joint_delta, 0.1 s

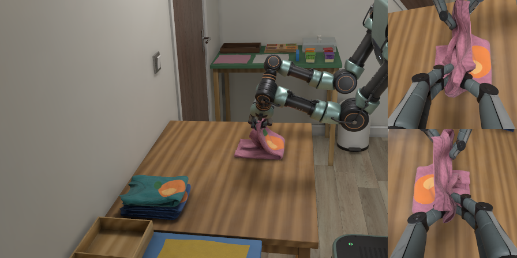R joints 22 -7 89 27 -97 5, 566 -61 140, 17 56 -81, 98 0 21, 0, tips 0 -8 146, 12 5 148, -12 6 147. L joints 22 -8 88 26 -97 5, 567 56 139, 17 -56 -81, -98 0 -21, 0, tips 0 11 147, 12 -5 148, -12 -5 148. Torso joints 783. Base. Camera 420 1737 861, 22 -89 -39, -97 -21 -7

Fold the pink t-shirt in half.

R474494538496486502500t500526485i500478488m500480490 L476496535496487502501t500473485i500522489m500521489 B511500500
